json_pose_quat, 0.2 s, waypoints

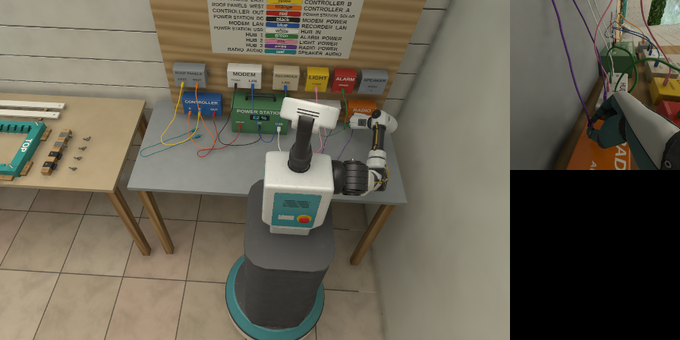R 626 -338 909, 75 0 -67, -1 100 -1, 2, tips 15 35 124, 16 58 125, 7 45 63, -10 43 56, -22 41 51. Base. Camera -653 100 2168, 60 3 -80, 6 -100 1
{"arm": {"position": [0.626, -0.338, 0.909], "rotation": [0.409, -0.004, 0.913, -0.002], "gripper": 0.002, "thumb": [0.015, 0.035, 0.124], "index": [0.016, 0.058, 0.125], "middle": [0.007, 0.045, 0.063], "ring": [-0.010, 0.043, 0.056], "little": [-0.022, 0.041, 0.051]}, "base": [0.000, 0.000, 0.000]}

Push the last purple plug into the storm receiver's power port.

{"arm": {"position": [0.626, -0.339, 0.909], "rotation": [0.404, 0.003, 0.914, 0.036], "gripper": 0.000, "thumb": [0.016, 0.042, 0.122], "index": [0.017, 0.051, 0.123], "middle": [0.007, 0.045, 0.062], "little": [-0.022, 0.041, 0.050]}}
